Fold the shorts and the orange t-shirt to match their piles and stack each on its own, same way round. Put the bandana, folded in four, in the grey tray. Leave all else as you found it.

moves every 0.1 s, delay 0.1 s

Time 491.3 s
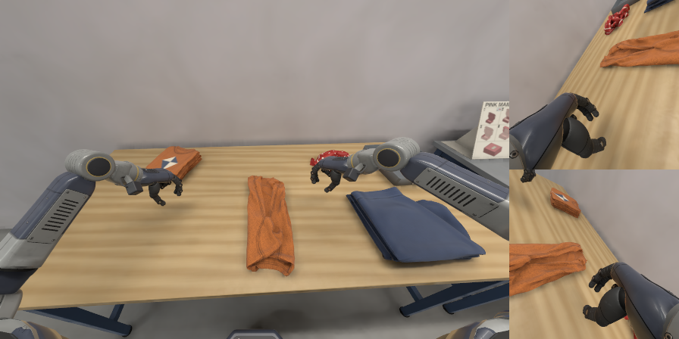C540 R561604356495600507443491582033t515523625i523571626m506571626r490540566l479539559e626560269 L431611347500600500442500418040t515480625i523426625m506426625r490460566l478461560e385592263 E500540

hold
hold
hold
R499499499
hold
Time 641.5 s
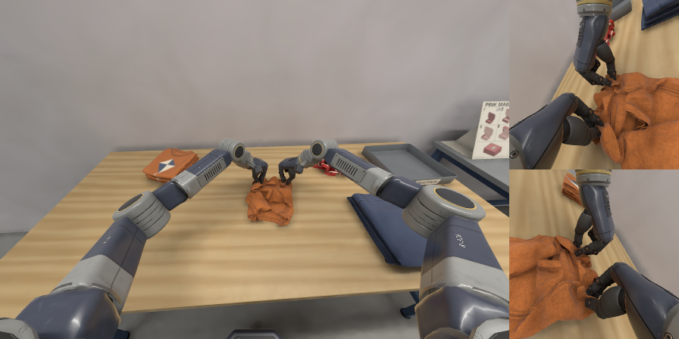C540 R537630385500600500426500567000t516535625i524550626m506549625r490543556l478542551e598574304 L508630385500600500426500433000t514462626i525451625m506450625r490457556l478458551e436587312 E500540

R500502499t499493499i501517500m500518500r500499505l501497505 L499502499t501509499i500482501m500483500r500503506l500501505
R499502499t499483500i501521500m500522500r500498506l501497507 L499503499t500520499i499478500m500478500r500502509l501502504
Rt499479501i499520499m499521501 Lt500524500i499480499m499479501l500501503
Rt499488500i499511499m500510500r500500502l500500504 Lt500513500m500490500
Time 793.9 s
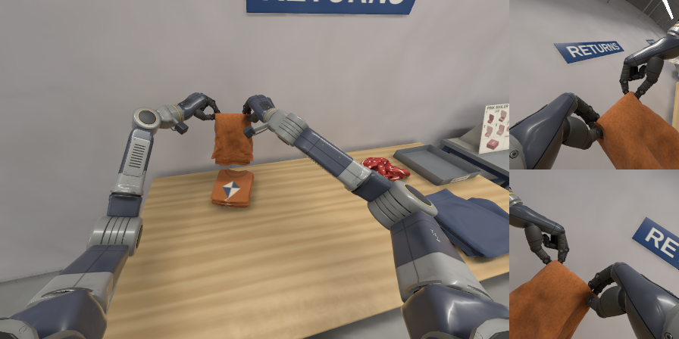C540 R498563403465564568471423557002t516539624i527556626m508556629r490543556l478542551e585577310 L467563406549564559460577450001t515463624i525446626m506448626r490457556l478458551e422596303 E500540

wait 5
R500500504500501500500 L500500503501499500500
R499501509501502501500 L499502508501498499500
R498504515502502501500 L499505514501496499500
R498507519503502501500 L498507518502495499500
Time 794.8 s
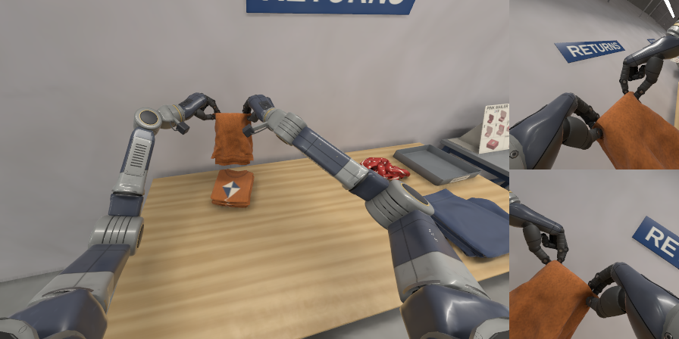C540 R498564406466564569472423557002t516539624i527556626m508556629r490543556l478542551e583578311 L467564409548563561461577450001t515463624i525446626m506448626r490457556l478458551e423596303 E500540

R498508520503502501500 L498508519503495499500
R498510519503503501500 L498509518503496498500
R498510518503503502500 L498510516502495498500
R498511516503503502500 L498511515502495499500
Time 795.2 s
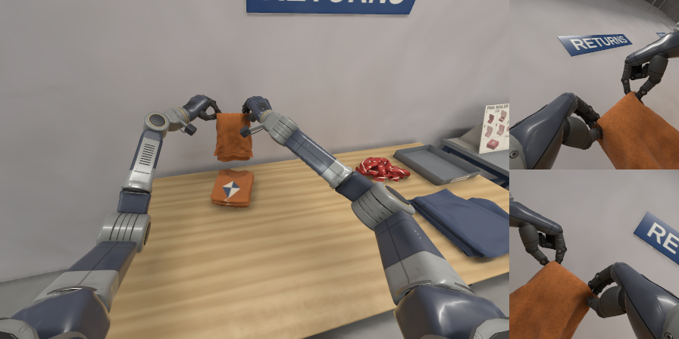C540 R497568415468561573475421555002t516539624i527556626m508556629r490543556l478542551e576581312 L466568417545561566466580450001t515463624i525446626m506447626r490457556l478458551e427595305 E500540

R498511515503503501500 L498512514503495499500e508500503
R499513515502502501500 L499512514503495498500
R500514515503503501500 L500514514502496499500
R501514515503503501500 L501515514502497499500
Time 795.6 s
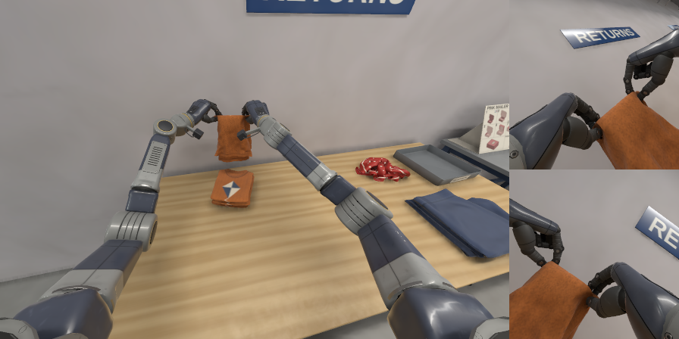C540 R496573423469558575478419554002t515539624i527556626m508556629r490543556l478542551e568586313 L464573425541557571471582450001t515463624i525446626m506447626r490457556l478458551e430596306 E500540

R501517514503503501500 L501516514502497499500
R502517513503503501500 L503518513502497499500
R502519509502503501500 L503519509502496499500
R502520504502503501500 L502519504502496499500
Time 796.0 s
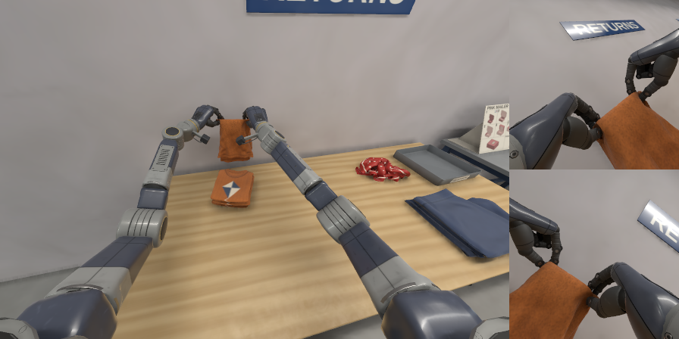C540 R496580430472555579481416551002t515539624i526556626m508556629r490543556l478542551e556592311 L465581432539555574474584451001t515463624i525447626m506447626r490457556l478458551e437595308 E500540

R502521499m495471482 L501520500502498499500
R501521496 L501520497
R502515495501501500500 L501516495
R502511495t506541477 L500511494
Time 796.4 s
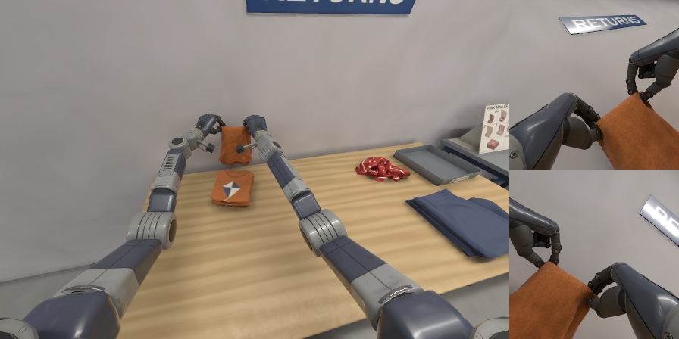C540 R496590431474553580483415551002t515539624i526556626m508556629r490543556l478542551e545600307 L465590433538553576477585453001t515463624i525446626m506447626r490457556l478458551e441598307 E500540

R502504495 L500505495
hold
L501498498
hold
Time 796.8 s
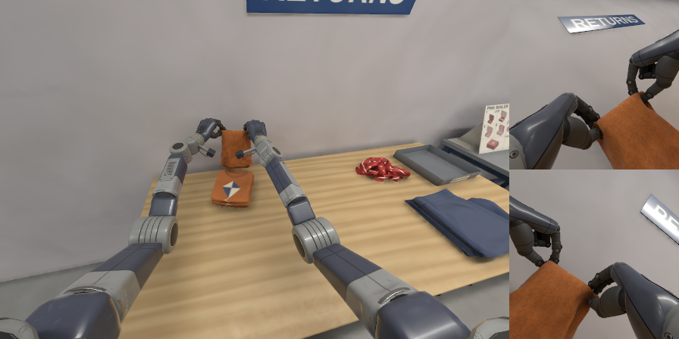C540 R496594430474553581484415550002t515539624i526556626m508556629r490543556l478542551e542602304 L465593432537553576477585453001t515463624i525446626m506447626r490457556l478458551e442601306 E500540

hold
hold
R502497498
R503497497 L501497497
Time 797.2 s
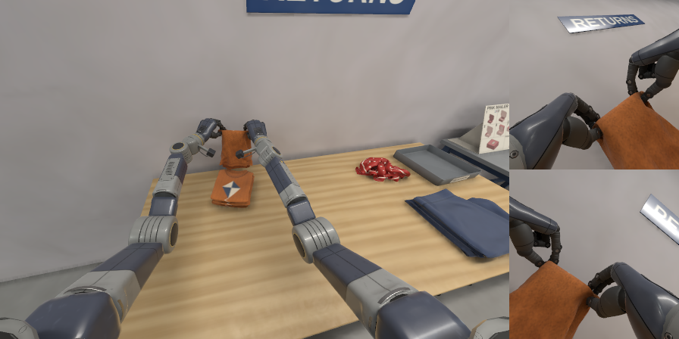C540 R496594430474553581484415550002t515539624i526556626m508556629r490543556l478542551e542602304 L465594433537553576477585453001t515463624i525446626m506447626r490457556l478458551e442600306 E500540

hold
R502498497
hold
hold
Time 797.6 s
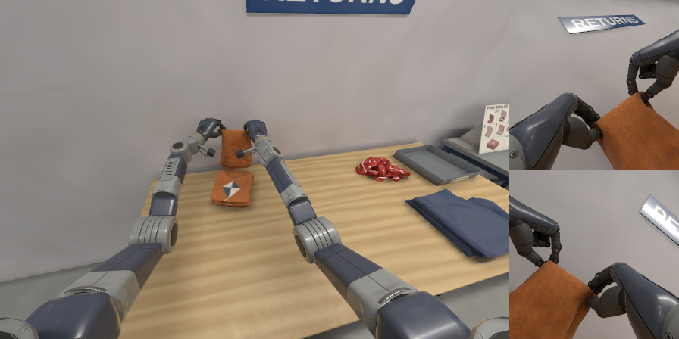C540 R496593430474553581484415550002t515539624i526556626m508556629r490543556l478542551e542602304 L465593432537553576477585453001t515463624i525446626m506447626r490457556l478458551e441601306 E500540

hold
hold
hold
hold
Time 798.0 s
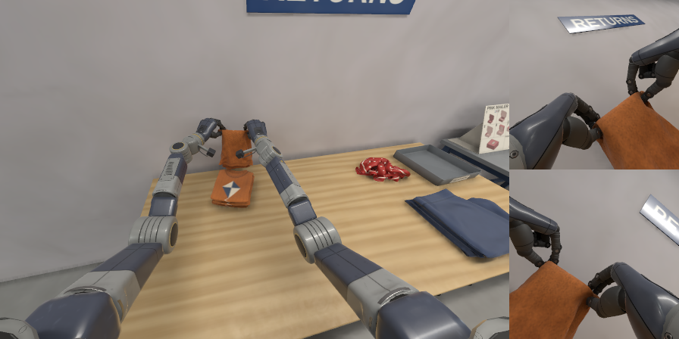C540 R496593430474553581484415550002t515538624i526556626m508556629r490543556l478542551e543602304 L465593432537553576477585453001t515463624i525446626m506447626r490457556l478458551e441601306 E500540

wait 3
R502502496500499500500 L500503496
R502506494 L500508494500501500500
R502510490500499500500 L499512490500502501500
R500511486500498500500 L498512486499502501500
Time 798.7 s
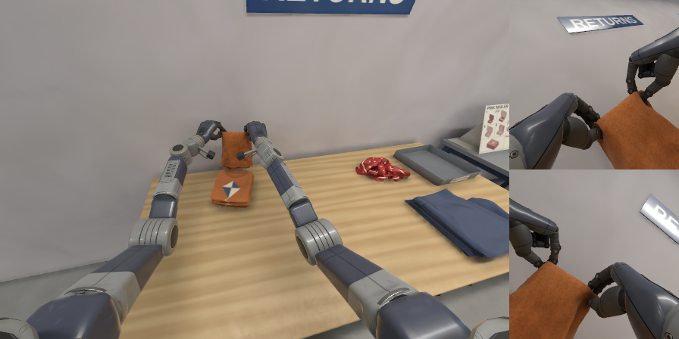C540 R496596429474553581483415550002t515538624i526556626m508556629r490543556l478542551e543604304 L465596431538553576476585453001t515463624i525446626m506447626r490457556l478458551e441602305 E500540

R501509483499497500500 L498510482499502501500
R501507480499497500500 L499507480499503501500
R501507478498497500500e529507497 L499506478499503501500e489514487
R500507478498497499500e528505497 L499507478498503501500
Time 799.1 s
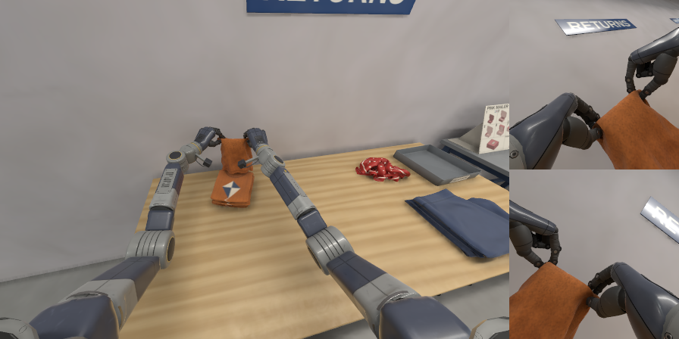C540 R496600422471554579481416551002t515538624i526556626m508556629r490543556l478542551e551609301 L464601424540555574473584452001t515463624i525446626m506447626r490457556l478458551e439608300 E500540

R500508479498498499500e521505496 L499508479
R499510480498498499500e515506494 L499509480499502500500
R499511481499498500500e512507493 L499510481499502501500
R500512482499498500500e510507492 L498510481498502501500
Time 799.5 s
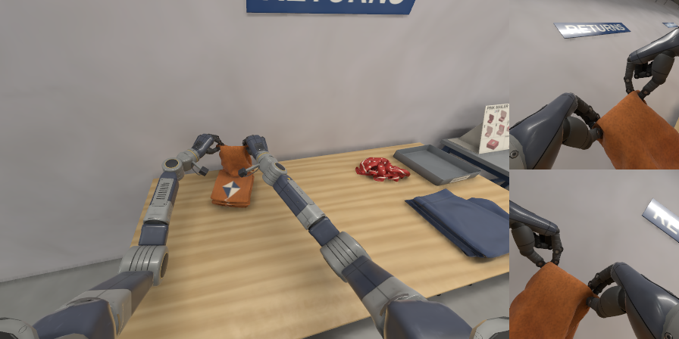C540 R495604413469557576478418552002t515538624i526556626m508556629r490543556l478542551e561612299 L464605415542557571471582451001t515463624i525446626m506448626r490457556l478458551e435615294 E500540

R500511482498498499500e509507492 L499511481498502501500
R499511482498498499500e508508492 L499512482499502501500
R500513482498498499500e507508491 L499512483499502500500
R500513483e506507490 L499512483499502500500
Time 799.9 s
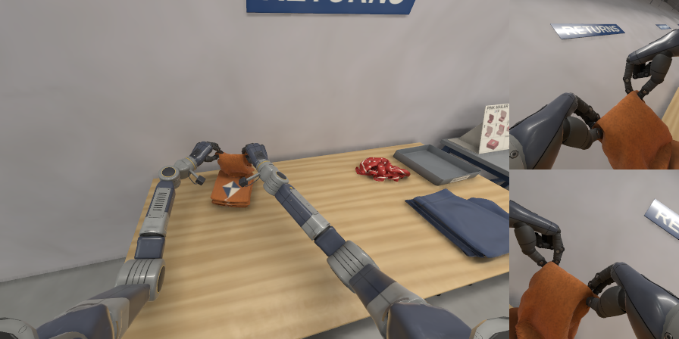C540 R495610406468559574476419554002t515538624i526556626m508556629r490543556l478542551e566616294 L463610408542559569468581450001t515463624i525446626m506448626r490457556l478458551e434620287 E500540

R500513483499498500500e506507490 L499513482499502501500
R499513483499498500500e505508490 L499513482498502501500
R499512483498498499500e505508490 L499513483498502501500
R500512483498498499500e505507490 L499512483499502501500
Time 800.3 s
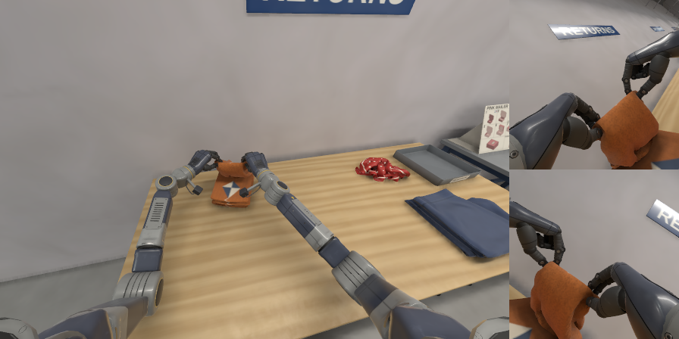C540 R494616398466560572474420555002t515538624i526556626m508556629r490543556l478542551e568620289 L463616401544561566466579449001t515463624i525447626m506448626r490457556l478458551e434624281 E500540

R500513482498498499500e506506490 L499512482499502501500
R499512482e505506490 L498512482498501501500
R499513482498499499500e504506490 L499512483498501501500
R500512483498499499500 L499512483498501502500
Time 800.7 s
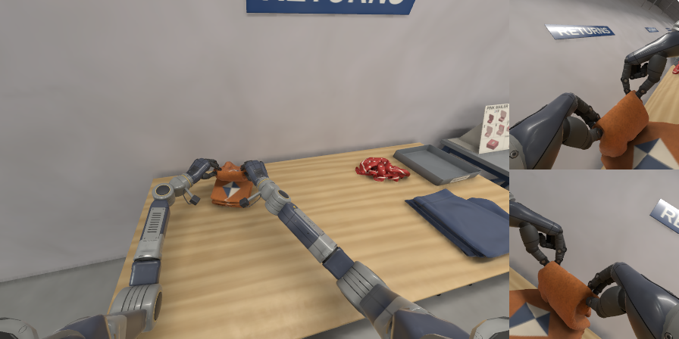C540 R493622391466563570472422556002t515538624i526556626m508555629r490543556l478542551e570624284 L462622393544563564464578448001t515463624i525447626m506448626r490457556l478458551e434628275 E500540

R500512483498499499500 L499512483498501502500
R499513483498499499500 L499513482498502501500
R499512483498498499500 L499512482498502501500
R499512482497498499500 L499512483498501501500
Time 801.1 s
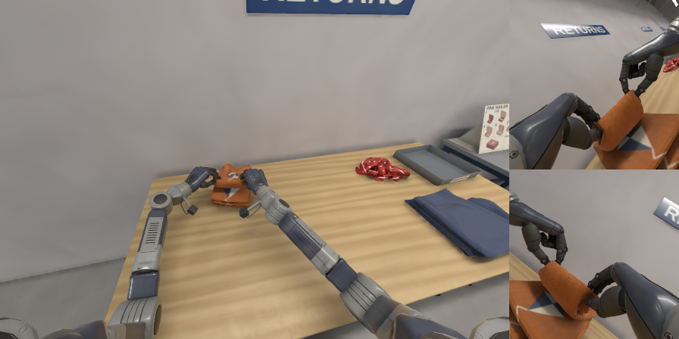C540 R493628384466565567470424558002t515538624i526556626m508555629r490543556l478542551e571627279 L462628386544566561462575447001t515463624i525447626m506448626r490457556l478458551e436631269 E500540

R500513483497499499500 L499513483497501502500
R499512484497500498500 L499512484497500503500m498521487
R499510486497500498500 L499509486497500502500
R500506490497500499500 L499506490498500501500
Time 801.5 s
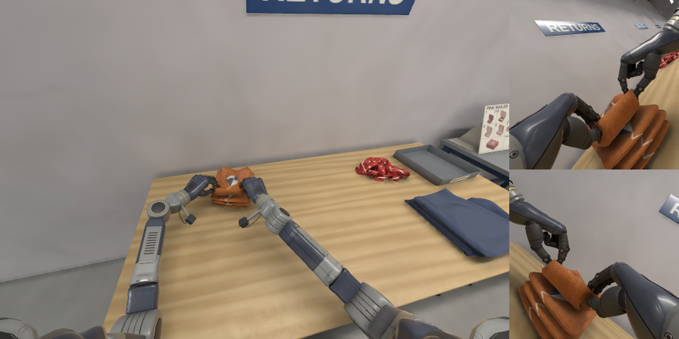C540 R492633377466569564468428561003t516538625i526555626m508555629r490543556l478542551e573629274 L461634379542569558459572444001t515463624i525447626m506448626r490457556l478458551e437634263 E500540

R500503494 L500503495499500501500
hold
hold
hold
R500504498 L500503497
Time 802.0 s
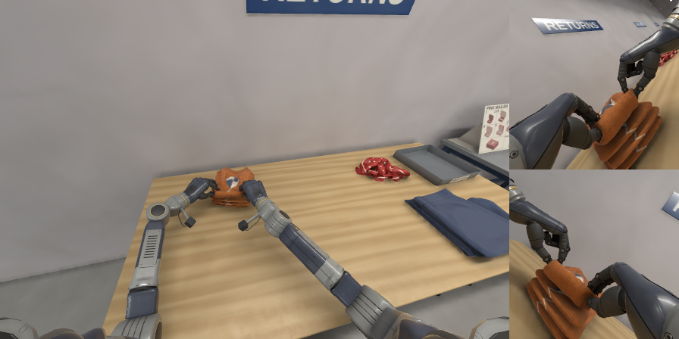C540 R492635375467571563467429563003t516538625i526556626m508555629r490543556l478542551e573630272 L461635377541571558458571443001t516463624i525447626m507448626r490457556l478458551e438634261 E500540

R500508497 L500507495
R500510496 L500509495
R500509496500499499500 L500508496
R500506497 L500505497
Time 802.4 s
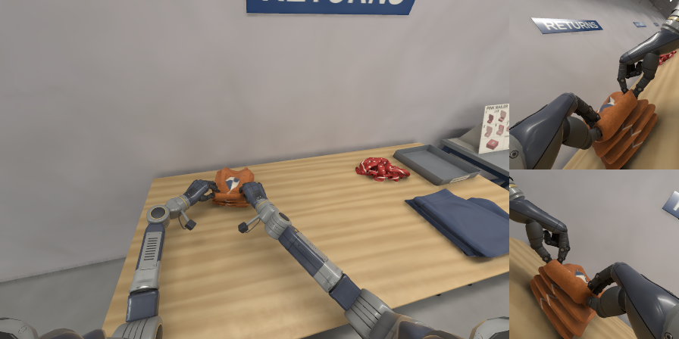C540 R492638375467571563467429563003t516538625i526555626m508555629r490543556l478542551e572631270 L461638376541571558458571443001t516463624i525447626m507448626r490457556l478458551e439635260 E500540

hold
hold
hold
R500499500t505537480i493481491m496476484r500500501l500500501 L501499500t505463480i494521490m498518488r500500501l500500501
R500498500t502518491i496494496m498492492r500499502 Lt502482492i497506496m499504495r500501502l501502502
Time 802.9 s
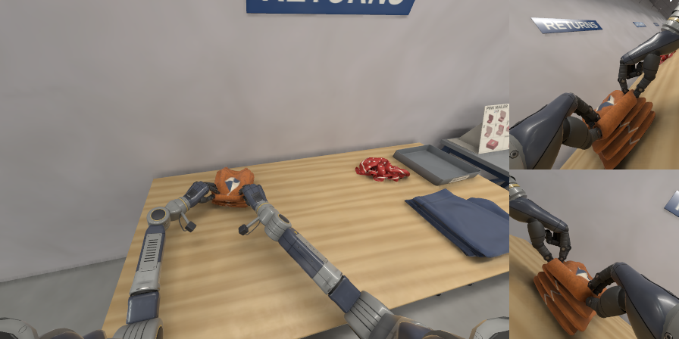C540 R492639374467571562466430562003t516538625i527555626m508555629r490543556l478542551e572631270 L461639376541571558458571443001t516463624i525446626m507448626r490457556l478458551e439635259 E500540

R499497501t500494499i497509499m499512498r500499505l500499504 L501498500t500506499i499489499m500487499r500501505l501502505
R499497501t499485500i498515500m499516498r500498505l501498505 L501498501t500515500i500484500m500482500r500502505l501502507
R500497501t500482501i498514500m499515498 L502497501t500518501i500484499m500483500
R500498500m500507499r500500502l500500502 L502497500t500512501i500491499m500491500r500500502
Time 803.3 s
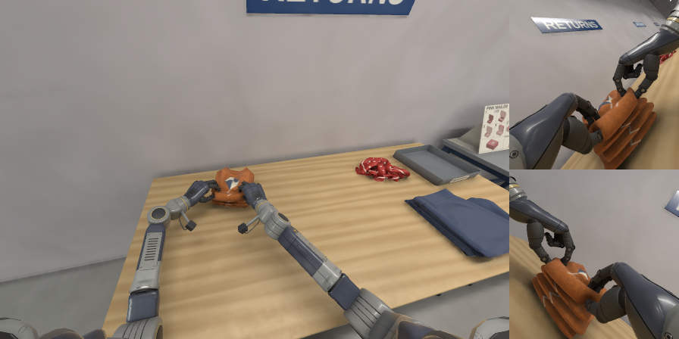C540 R492639375467571562466430562024t515529624i525567625m507568626r490541561l478540556e572631271 L461639377541571557458571443023t515471624i524433626m506433625r490459561l479461557e439635260 E500540

R500498500t500496500i499502500m500501499r500500502l500500502 L502497500t500507500i500498499m500498500r500500502l500500502
R499498500m500499500r500500502 L502497501t500504500i500501500r500500502
R499497501r500500502 Lr500500502
Rr500500502l500500501 L501498500t500494500m500501500r500501502
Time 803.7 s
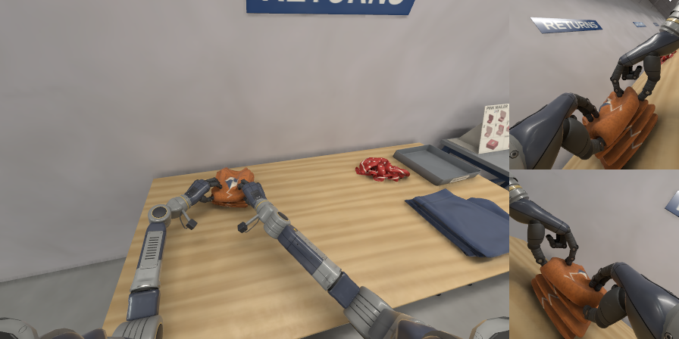C540 R491638375467571562466430562035t515522624i524571625m506571625r490541564l478540558e572630272 L462638377541571557458571443037t515480624i524429625m506428625r490459564l478461560e439635260 E500540

Rt500501500i500499500r500499502l501499502 L501498500t501483497i499505499m500505498r500501499l501499498
Rt501507499i500497499m500498499r500499500l501499500 Lt502474494i499509498m500510497r500500497
Rt501512498i500494499m500495499r500500497l500500498 Lt502478493i499510498m500510497l501500497
Rt501512498i499494499m500494499l501500497 Lt501492498i500505499m500505499r500500497l501500498
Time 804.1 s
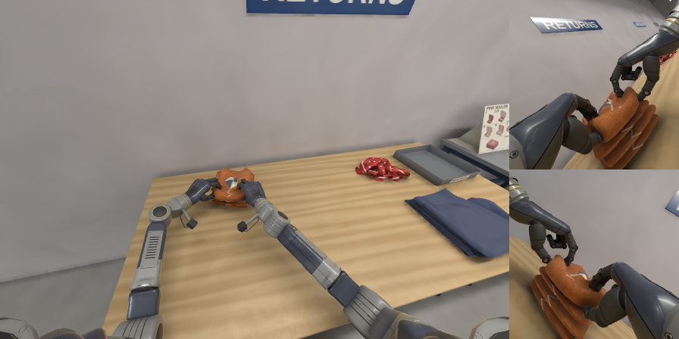C540 R491638376467571562466430562029t515526624i524569625m506570624r490540565l479539559e572630272 L462637377541571557458571443010t516460620i523436624m506436623r490459563l479460558e439634261 E500540

Rt500506499m500496500r500500497 Lt500502502i500501500m500501501r500500497l500500498
Rt500501500i500499500r500500497l501501498 Lt499505503i500500501m500499502l500500498
Rt499498501l500500498 Lt499505502i500499501r500500497l500500498
Rt499497501r500501497l500500498 Lt499504502r500499498l500499498
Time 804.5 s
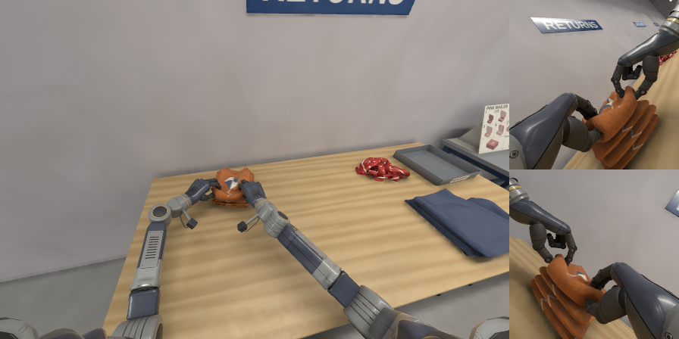C540 R491638376467571562466430562017t516533622i523564624m506565624r490541561l479540555e572630272 L462637377541571557458571443010t516461622i523437624m506437624r490460560l479460555e439634261 E500540

Rt499497501i500500501r500501499l500501499 Lt500503501
Rm500500501r500500501l500501500 Lt500503501i501500500r500499501l500499500
R500500500t500498501l500500502 Lr500500502l500500502
R499500501r500500502 L500500500t500502501m500499501r500500503
Rr500500502l500499502 Lt500502501i500499501r500501503l501501502
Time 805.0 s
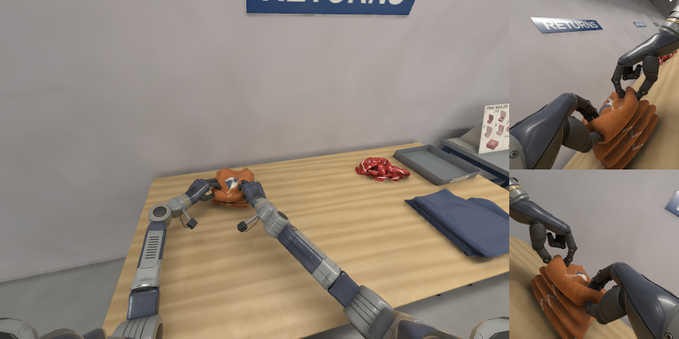C540 R491638376467571562466430562020t515530624i523565625m506565625r490541561l479540555e572630272 L462637377541571557458571443014t515466623i524436625m506437624r490459559l478459554e439634261 E500540

Rm500499500r500500502 Ll501501502
Rr500499502l500500502 Lr500500502
Li500501500m500501500l500500502
R502500496i500499500 L499499497r500500502
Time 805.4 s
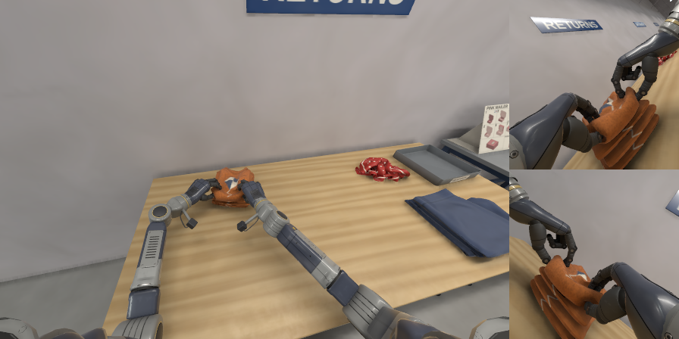C540 R491638376467571562466430562021t515529624i523565625m506564625r491540563l478539557e572630273 L462637378541571557458571443017t515468624i524435626m506436625r490459563l479460557e439634261 E500540

R504500492r499500501 L496499493
R507499487 L492499488t500499500
R510498481t500501500e508504484 L489498483
R512495479499500500500e513502486 L488496480498500501500
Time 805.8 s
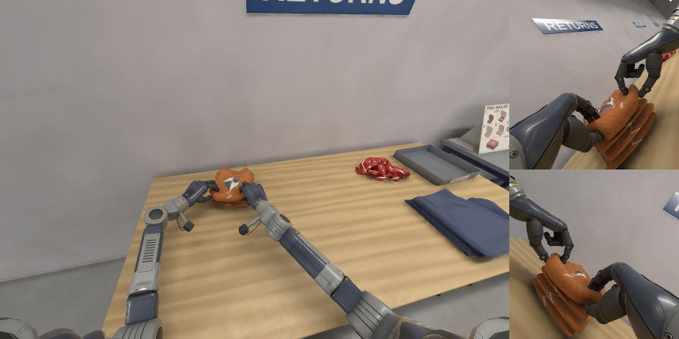C540 R493638372467571562466430562020t515529624i523564625m506564625r490540564l478540558e573631269 L459637374541571557458571443016t515467624i524436625m506436625r490460564l479460558e439635259 E500540

R513492480497500498500e520496494 L488493479496500502500m500501500
R515491482494500497500t500497500i501503500m500503500r500500502l500500501 L490490480494500504500
R517488483492499496500t500493500i501507500m500507500 L492487480493499505500t500504500i500499500m500499500r500500502l500500501
R517485484492498496500m500506500 L493485481493499505500t500511500i500493500m500492500
